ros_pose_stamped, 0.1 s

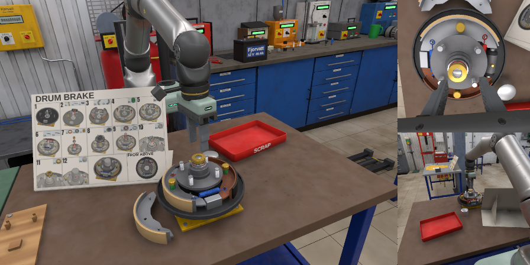R 699 25 180, 0 0 -100, -99 -15 0, 46. Camera 1232 -169 487, -84 31 -44, 37 93 -6
pose: {position: {x: 0.6986, y: 0.0251, z: 0.1803}, orientation: {x: 0.759, y: -0.652, z: 0.000, w: 0.000}}
gripper: {position: 0.0461}

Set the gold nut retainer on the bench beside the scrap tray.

pose: {position: {x: 0.7085, y: 0.0189, z: 0.1743}, orientation: {x: 0.741, y: -0.671, z: 0.000, w: 0.000}}
